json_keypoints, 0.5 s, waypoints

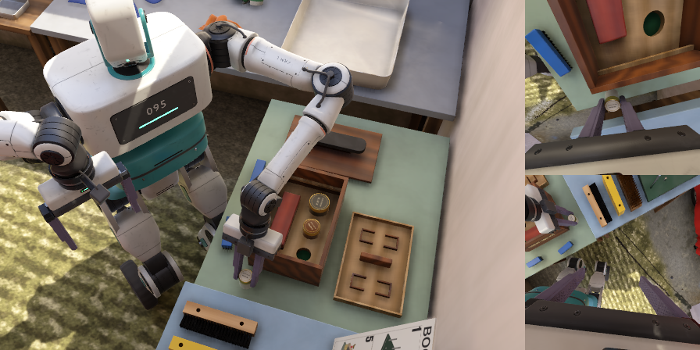R 300 -221 337, 0 0 -100, 0 -100 0, 128. L 461 -2 65, 13 -27 -95, 89 45 0, 35. Base. Camera 890 -256 1190, -47 34 -81, 60 80 -2
{"right": {"points": [299.8, -221.5, 457.4, 299.7, -147.4, 337.4, 299.7, -295.4, 337.3]}, "left": {"points": [444.7, 30.6, 179.2, 485.1, 10.2, 64.7, 436.1, -14.4, 64.9]}, "base": [0.0, 0.0, 0.000]}

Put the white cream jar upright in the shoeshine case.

{"right": {"points": [299.6, -221.5, 457.4, 299.7, -147.5, 337.4, 299.6, -295.5, 337.4]}, "left": {"points": [450.8, 102.0, 277.1, 480.4, 79.3, 162.6, 464.1, 67.1, 162.6]}, "base": [-0.1, 0.0, 0.000]}
